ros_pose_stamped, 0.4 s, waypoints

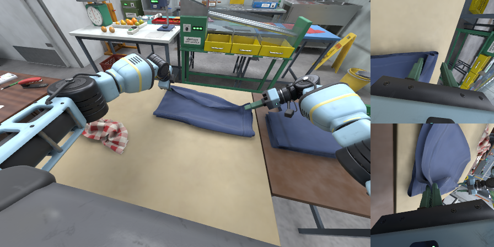R 695 -175 47, 0 77 -64, -48 56 68, 4. L 811 243 36, 59 0 -81, 81 -2 59, 44. Base. Camera 209 17 445, 63 14 -76, 22 -98 0
right_pose: {position: {x: 0.6950, y: -0.1750, z: 0.0470}, orientation: {x: -0.224, y: 0.876, z: 0.414, w: 0.104}}
right_gripper: {position: 0.0037}
left_pose: {position: {x: 0.8112, y: 0.2427, z: 0.0359}, orientation: {x: 0.679, y: 0.666, z: 0.222, w: 0.217}}
left_gripper: {position: 0.0439}
base: {forward: 0.0000, left: 0.0000, turn_left: 0.000}

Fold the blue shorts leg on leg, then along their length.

right_pose: {position: {x: 0.6952, y: -0.1749, z: 0.0469}, orientation: {x: -0.225, y: 0.876, z: 0.413, w: 0.104}}
right_gripper: {position: 0.0053}
left_pose: {position: {x: 0.8283, y: 0.2422, z: 0.0432}, orientation: {x: 0.672, y: 0.658, z: 0.244, w: 0.238}}
base: {forward: -0.0002, left: 0.0000, turn_left: 0.000}
